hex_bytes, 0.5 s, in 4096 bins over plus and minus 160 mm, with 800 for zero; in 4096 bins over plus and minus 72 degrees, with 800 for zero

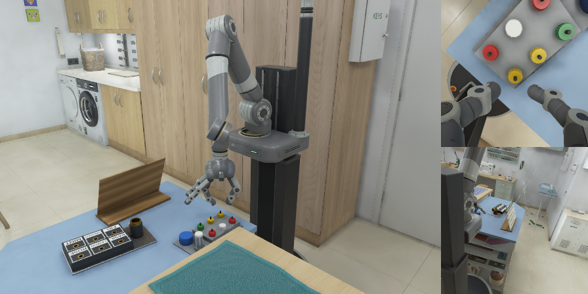R -9 640 1154, 0 100 0, -100 0 -1, 36, tips 0 -31 176, 30 124 157, 0 28 178, -30 124 157. Base. Camera 737, -1 34 94, 100 1 0

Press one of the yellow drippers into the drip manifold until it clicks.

7EE810A2A800800800D2B80083C7F88008008008007BE801800800800800800800
